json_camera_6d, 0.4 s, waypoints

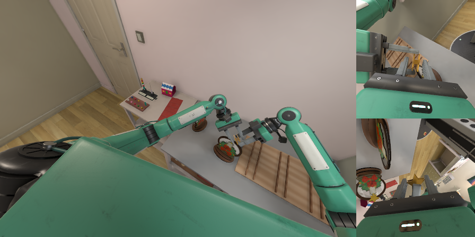R 305 105 586, -67 54 50, -19 53 -83, 48. L 290 99 585, 51 86 10, -79 41 45, 38. Base. Camera 828, 0 -60 -80
{"right": {"position": [0.305, 0.105, 0.586], "rotation": [0.714, 0.653, 0.252, -0.191, 0.528, -0.828], "gripper": 0.048}, "left": {"position": [0.290, 0.099, 0.585], "rotation": [-0.343, 0.310, -0.887, -0.791, 0.414, 0.450], "gripper": 0.038}, "base": [0.000, 0.000, 0.000]}

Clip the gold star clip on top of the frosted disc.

{"right": {"position": [0.306, 0.104, 0.586], "rotation": [0.712, 0.655, 0.252, -0.194, 0.529, -0.826], "gripper": 0.043}, "left": {"position": [0.290, 0.099, 0.585], "rotation": [-0.350, 0.300, -0.887, -0.791, 0.412, 0.452], "gripper": 0.000}, "base": [0.000, 0.000, -0.001]}
